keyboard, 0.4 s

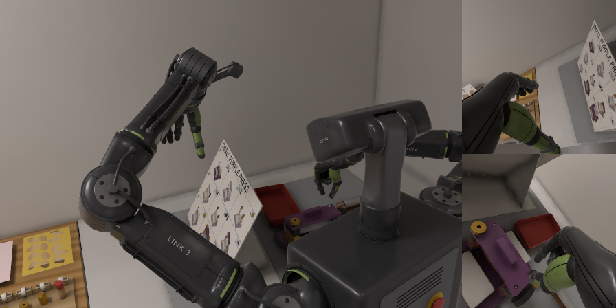R 226 737 1187, -1 100 -1, -72 0 69, 6, tips 15 32 124, 16 61 125, 6 44 74, -10 40 65, -21 39 59. L -131 442 950, 0 100 0, 57 0 -82, 96, tips 15 12 123, 21 -106 124, 4 -106 125, -13 -107 122, -28 -104 102. Base. Camera 912, -3 45 89, 100 8 0

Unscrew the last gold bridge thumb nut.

R> a55 r7 s40 e14 z19 thumb 0 -6 0 index 0 6 0 ring 0 0 1
